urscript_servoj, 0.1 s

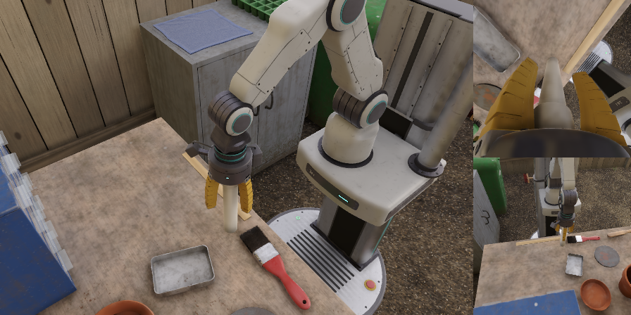R joints 3 25 108 46 -138, 451 -18 112, 1 0 -100, -70 -71 -1, 66. Torso joints 504. Camera 752 387 752, -44 -56 -71, -79 61 1
servoj([0.0471, 0.4413, 1.8880, 0.8017, -2.4067])
rq_move(87)
set_torso([0.504])

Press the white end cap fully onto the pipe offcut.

servoj([0.0465, 0.4392, 1.8855, 0.8047, -2.4060])
rq_move(89)
set_torso([0.503])
